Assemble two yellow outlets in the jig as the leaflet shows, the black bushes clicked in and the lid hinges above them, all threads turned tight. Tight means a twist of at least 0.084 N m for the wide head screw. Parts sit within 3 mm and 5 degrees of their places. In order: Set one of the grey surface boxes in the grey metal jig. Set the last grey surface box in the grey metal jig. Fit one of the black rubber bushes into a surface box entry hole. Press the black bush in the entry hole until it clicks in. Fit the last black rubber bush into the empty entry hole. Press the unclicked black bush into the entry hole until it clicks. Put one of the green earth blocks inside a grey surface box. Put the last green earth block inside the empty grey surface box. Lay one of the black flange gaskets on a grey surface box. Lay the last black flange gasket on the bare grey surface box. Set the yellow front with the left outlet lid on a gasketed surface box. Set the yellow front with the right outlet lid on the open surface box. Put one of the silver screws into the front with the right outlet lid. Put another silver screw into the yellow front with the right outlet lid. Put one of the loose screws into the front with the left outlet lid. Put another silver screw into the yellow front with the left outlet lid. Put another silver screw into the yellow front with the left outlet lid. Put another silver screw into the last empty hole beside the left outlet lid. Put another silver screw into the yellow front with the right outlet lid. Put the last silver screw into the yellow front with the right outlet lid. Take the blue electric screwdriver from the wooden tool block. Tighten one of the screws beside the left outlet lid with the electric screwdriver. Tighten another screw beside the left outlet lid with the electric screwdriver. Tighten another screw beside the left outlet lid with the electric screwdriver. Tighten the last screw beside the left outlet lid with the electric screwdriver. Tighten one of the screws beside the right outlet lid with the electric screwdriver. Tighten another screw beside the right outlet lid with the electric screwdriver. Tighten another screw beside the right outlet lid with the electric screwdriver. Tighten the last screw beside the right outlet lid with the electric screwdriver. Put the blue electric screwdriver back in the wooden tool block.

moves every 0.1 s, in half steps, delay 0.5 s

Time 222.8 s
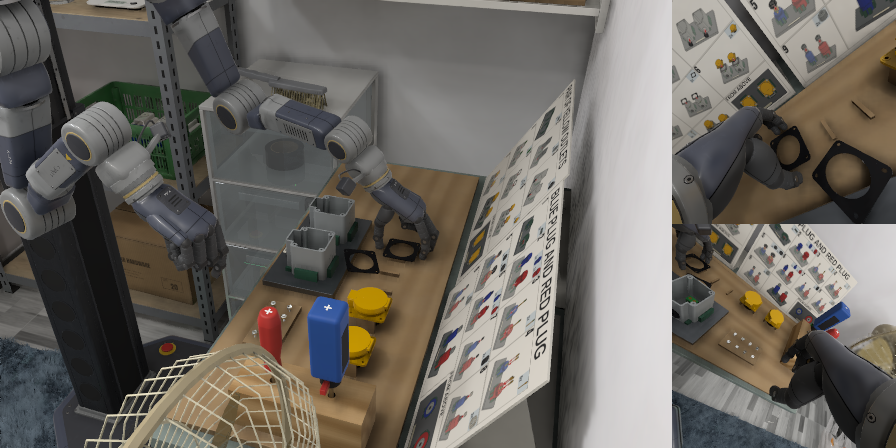C534 R449643438500600500595500468026t515518624i515575625m506543574r490541566l479539560e374641477 L531680499500600500405500532072t515497624i524410625m506410625r490460566l479461559e449634563

Lt500498500i500501500m500501500
Lt500498500r500500499l500500499
Li500501500
Lm500501500r500500499
Lr500500499
hold
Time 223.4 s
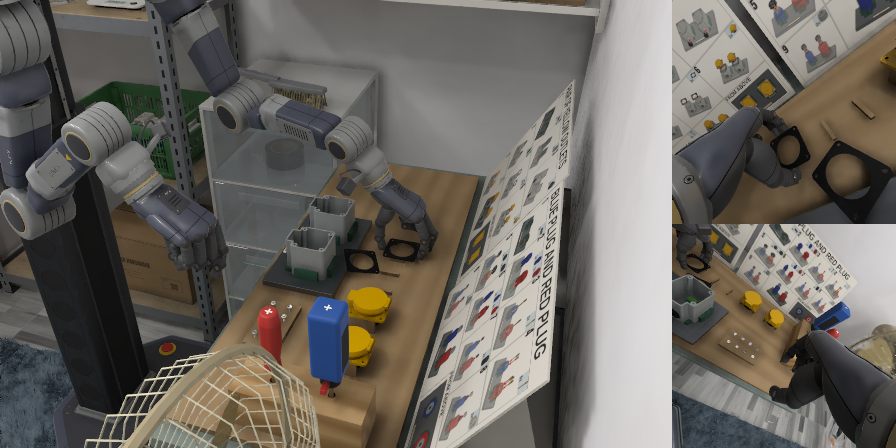C534 R449643438500600500595500468026t515518624i515575625m506543574r490541566l479539560e374641477 L531680499500600500405500532061t515491624i524415625m506415625r490460566l478461559e449634563

Lt500498500
hold
L499490502
L501468502i500501500m500501500
L493446498500506500500
L479432494500520500500
L470426490501530502500
L465422490501536502500
L465430490500538500500i500501500
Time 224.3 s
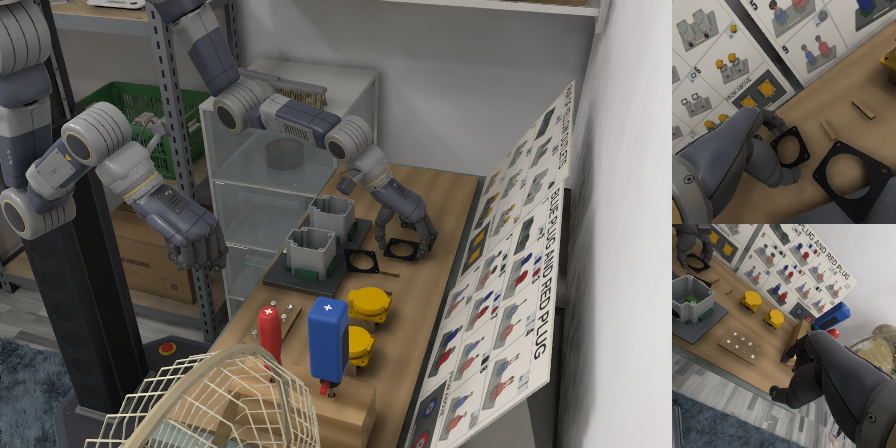C534 R449643438500600500595500468026t515518624i515575625m506543574r490541566l479539560e374641477 L531678500500600500405500532060t515490624i523415625m506415625r490460565l478461558e450634563

L465446490500538500500e517492509
L465460488500536500500e517492509
L465472490500536500500
L465484488501538502500
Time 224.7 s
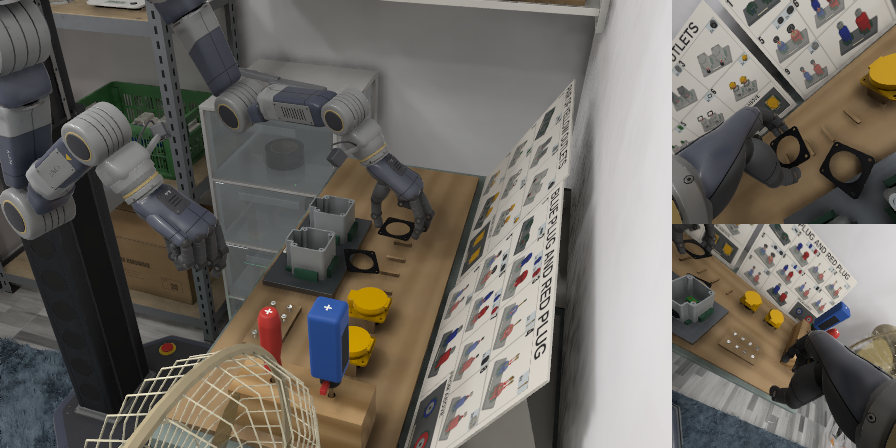C534 R449643438500600500595500468026t515518624i515575625m506543574r490541566l479539560e374641477 L526660498500600500414500551060t515490624i523416625m506416625r490460565l478461558e451633564

L465490488501538502500
L465494490500536500500
L465496490498536501500
L463500488498536501500
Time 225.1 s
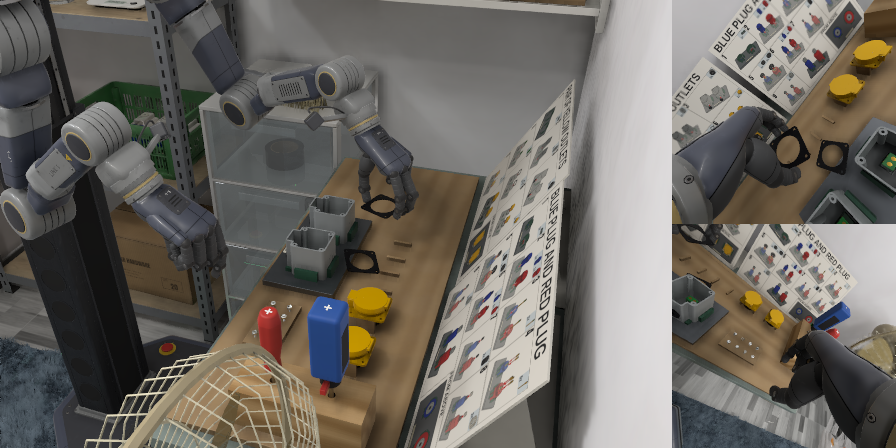C534 R449643438500600500595500468026t515518624i515575625m506543574r490541566l479539560e374641477 L518650495501600500432500573059t515490624i524416625m506416625r490460565l478461558e453633566

L463500488500536500500
L465502490500538500500
L465504490500538500500
L465506490500536500500
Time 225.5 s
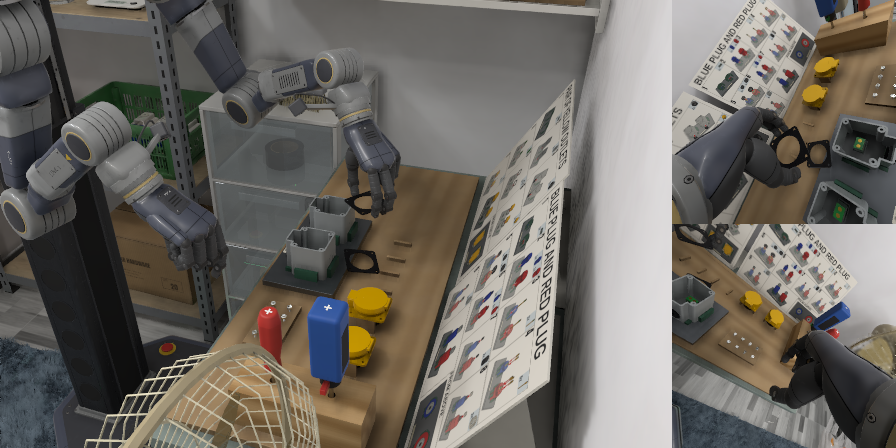C534 R449643438500600500595500468026t515518624i515575625m506543574r490541566l479539560e374641477 L511648492500600500455500589059t515490624i524416625m506416625r490460565l478461558e454632567

L463508488501536502500
L463512488501536502500
L465514488500536500500
L465516490498536501500
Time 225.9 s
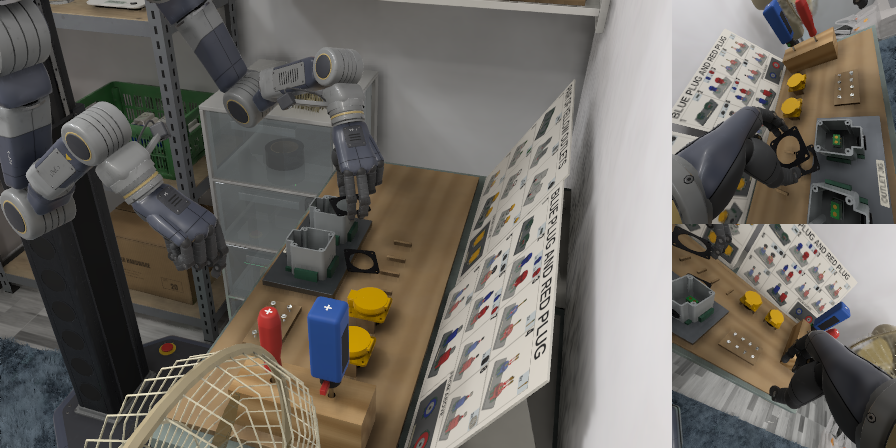C534 R449643438500600500595500468026t515518624i515575625m506543574r490541566l479539560e374641477 L504648490501600500479500598059t515490624i524416625m506416625r490460565l478461558e455632567

L465520490498536501500
L472526492500530500500
L484530496500516500500
L492528500500506500500
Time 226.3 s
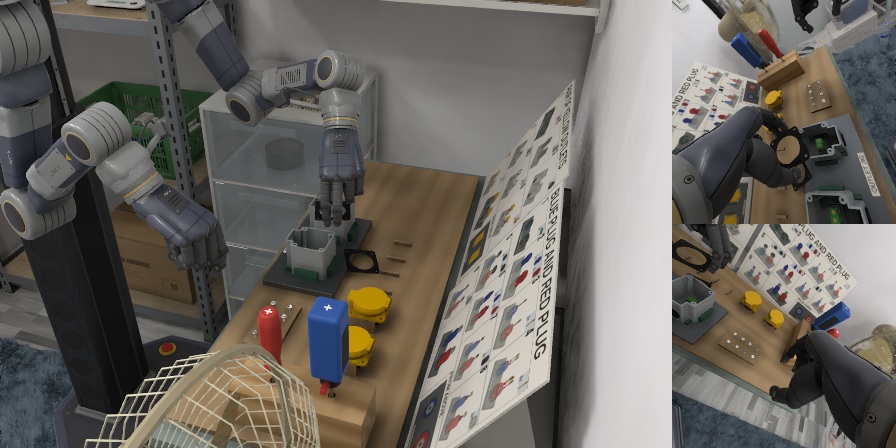C534 R449643438500600500595500468026t515518624i515575625m506543574r490541566l479539560e374641477 L496650487500600501507499600059t515490624i524416625m506416625r490460565l478461558e456631566

L496518501500502500500
L498508501
L498504501500500500500
hold
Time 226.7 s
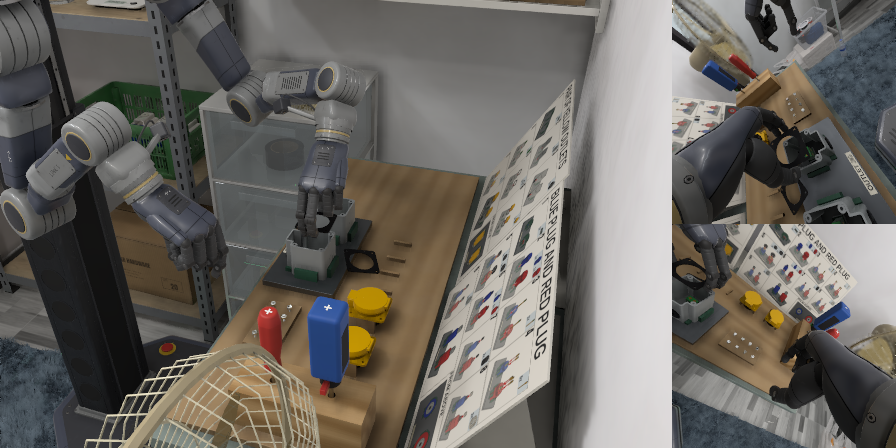C534 R449643438500600500595500468026t515518624i515575625m506543574r490541566l479539560e374641477 L490656485500600500532500595059t515490624i524416625m506416625r490460565l478461558e456631565

hold
hold
L497508505495502504500
L497514505490504507500
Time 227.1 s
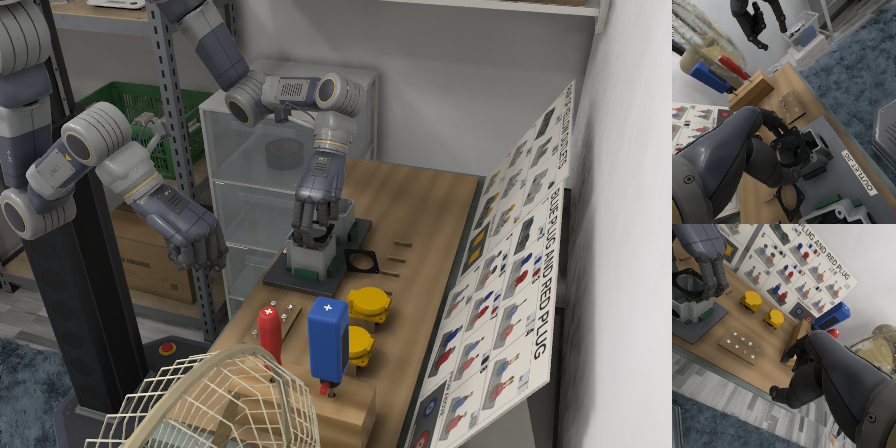C534 R449643438500600500595500468026t515518624i515575625m506543574r490541566l479539560e374641477 L490658485500600500533500594059t515490624i524416625m506416625r490460565l478461558e455631565

L497516505492502507500
L499516502495500504500
L499510502
hold
hold
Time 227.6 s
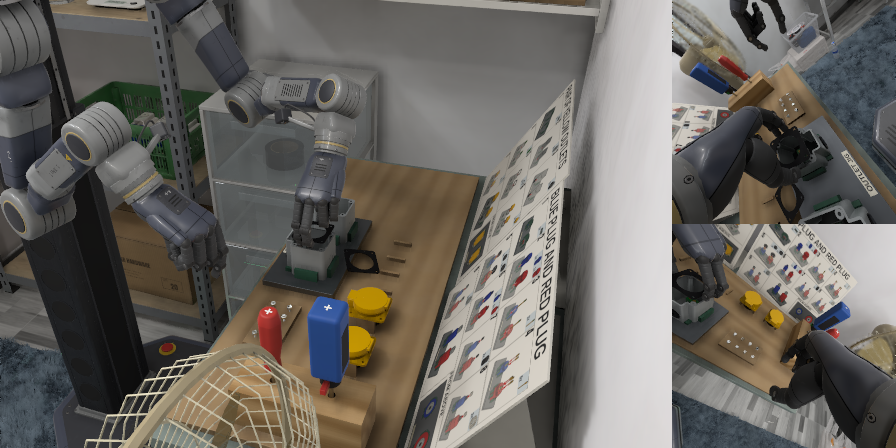C534 R449643438500600500595500468026t515518624i515575625m506543574r490541566l479539560e374641477 L489659485498600498534503594059t515490624i524416625m506416625r490460564l478461558e454632566

hold
Lt500499500
Lt500499500
Lt500502500i500498500m500498500
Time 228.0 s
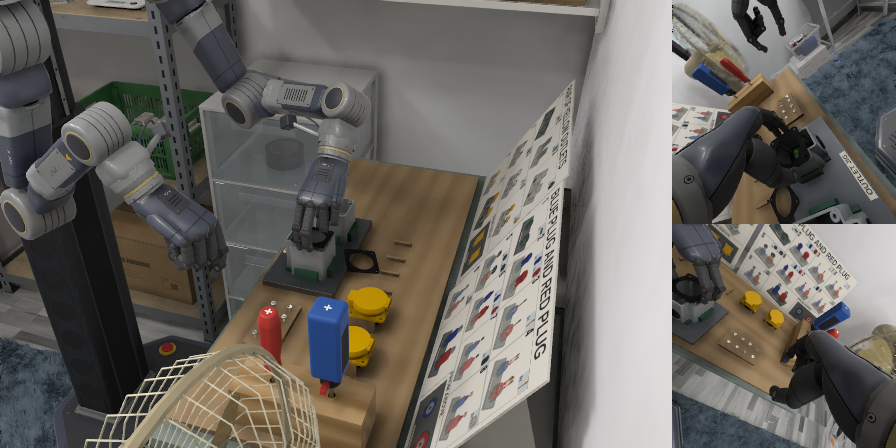C534 R449643438500600500595500468026t515518624i515575625m506543574r490541566l479539560e374641477 L489661485496600494534507594059t515490624i524416625m506416625r490460564l478461558e453632566

Lt500503500i500497500m500497500
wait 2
Lt500501500r500500501l500500501
hold
Lr500500501
hold
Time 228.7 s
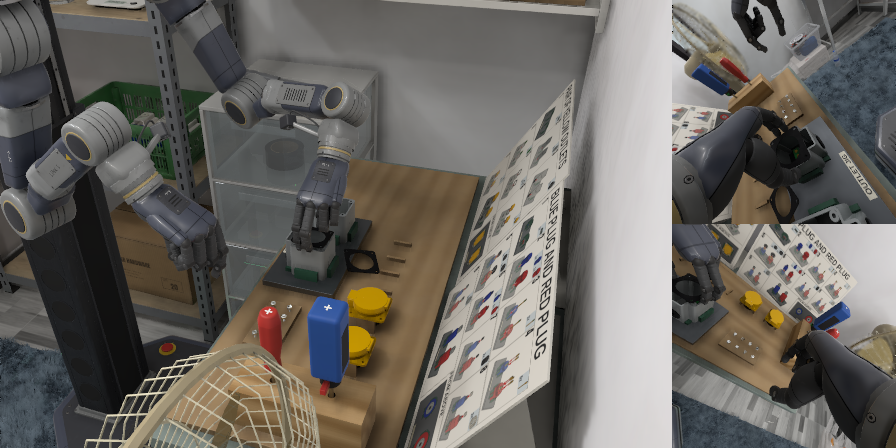C534 R449643438500600500595500468026t515518624i515575625m506543574r490541566l479539560e374641477 L489661485496600494534507594063t515492624i524414625m506414625r490460564l478461558e453632566

hold
L499500496505500494500l501500500
L498498494508498491500
L497498497506498494500
L498500499505498496500
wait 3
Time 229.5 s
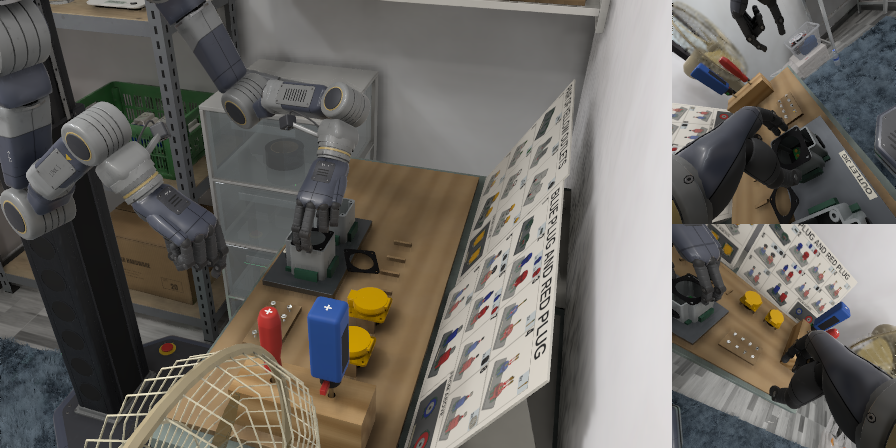C534 R449643438500600500595500468026t515518624i515575625m506543574r490541566l479539560e374641477 L489661485499600498534503594065t515493624i524413625m506413625r490460566l479461559e454632565

Lt500498500i500501500m500501500
hold
hold
Lt500498500i500501500
